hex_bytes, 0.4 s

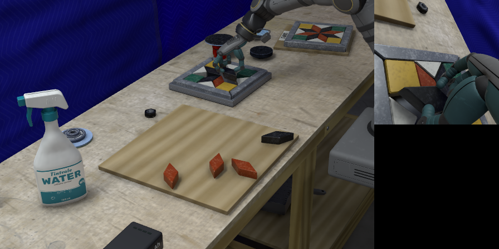R 93 749 1640, 0 100 -4, -100 0 -9, 17, tips 14 18 91, 14 58 92, 5 38 53. Base. Camera 802, -2 49 87, 100 4 0

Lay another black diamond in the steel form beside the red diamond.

7FC7F98928317E1801F88800800800800800800800800800800800800
